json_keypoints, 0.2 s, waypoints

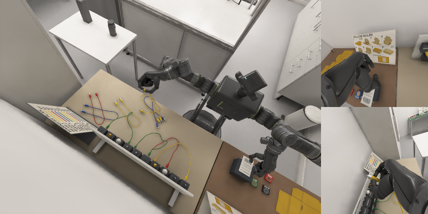R 503 -468 487, 88 0 -47, -1 -100 0, 2, tips 18 34 107, 19 57 109, 7 46 63, -11 44 55, -22 42 50. L 468 177 321, 16 -23 -96, -82 -57 0, 12, tips 17 -28 106, 17 -66 108, 7 -43 74, -10 -40 66, -22 -39 59. Base. Camera 812 -245 1105, -42 -16 -89, -53 85 9
{"right": {"points": [396.7, -467.9, 542.9, 502.7, -457.1, 486.6, 502.6, -479.3, 486.5], "thumb": [17.9, 33.9, 106.7], "index": [18.6, 56.7, 108.7], "middle": [6.7, 45.6, 62.7], "ring": [-10.6, 43.6, 55.4], "little": [-22.1, 42.3, 50.4]}, "left": {"points": [448.8, 205.0, 435.8, 455.0, 168.2, 320.6, 481.2, 186.4, 320.6], "thumb": [17.1, -27.8, 106.4], "index": [17.3, -66.1, 107.8], "middle": [6.6, -43.4, 73.7], "ring": [-10.0, -40.1, 65.8], "little": [-21.7, -39.3, 59.2]}, "base": [0.0, 0.0, 0.000]}

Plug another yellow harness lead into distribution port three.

{"right": {"points": [428.7, -407.3, 481.8, 528.6, -396.9, 415.3, 528.6, -417.5, 415.2], "thumb": [18.8, 43.0, 101.7], "index": [20.8, 46.7, 101.8], "middle": [6.8, 44.6, 62.4], "ring": [-9.9, 43.1, 56.0], "little": [-21.5, 41.7, 50.8]}, "left": {"points": [448.6, 205.6, 435.8, 454.7, 168.6, 320.7, 481.2, 187.0, 320.7], "index": [17.3, -65.4, 108.6], "middle": [6.6, -43.5, 73.9], "ring": [-10.0, -40.1, 65.6], "little": [-21.5, -39.3, 59.2]}, "base": [0.0, 0.0, 0.001]}
